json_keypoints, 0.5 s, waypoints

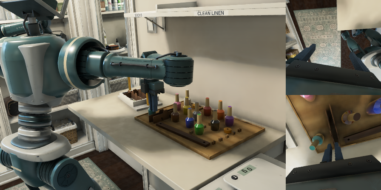R 301 -316 68, -1 -1 -100, -44 -90 1, 10. L 290 282 231, 0 0 -100, -64 -77 0, 110. Base. Camera -594 -876 483, 78 53 -32, 54 -84 -8
{"right": {"points": [301.9, -314.6, 188.3, 307.3, -302.2, 68.1, 294.1, -329.3, 68.5]}, "left": {"points": [289.8, 281.8, 350.8, 248.6, 231.7, 230.7, 331.2, 332.1, 230.9]}, "base": [0.0, 0.0, 0.000]}

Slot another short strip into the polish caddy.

{"right": {"points": [301.6, -314.6, 159.4, 307.2, -302.1, 39.2, 294.0, -329.3, 39.6]}, "left": {"points": [290.0, 281.8, 350.9, 248.7, 231.7, 230.8, 331.3, 332.1, 231.0]}}
